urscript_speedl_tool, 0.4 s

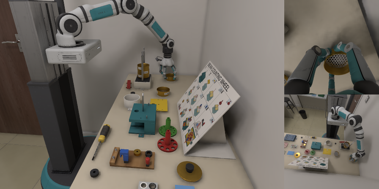R 187 497 1356, 0 100 0, 99 0 -11, 88, tips 0 -14 146, 22 -8 146, 42 58 146, -42 57 146, -23 -8 147. Base. Camera 525, 0 44 90, 100 1 0

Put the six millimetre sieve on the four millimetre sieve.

speedl(in_tool([0.000, 0.000, -0.101, 0.00, 0.00, 0.00]), a=5)
rq_move(137)
set_thumb([0.000, 0.000, 0.000])
set_index([0.000, 0.000, 0.000])
set_middle([0.000, 0.000, 0.000])
set_ring([0.000, 0.000, 0.000])
set_little([0.000, 0.000, 0.000])
set_base([0.000, 0.000, 0.000])
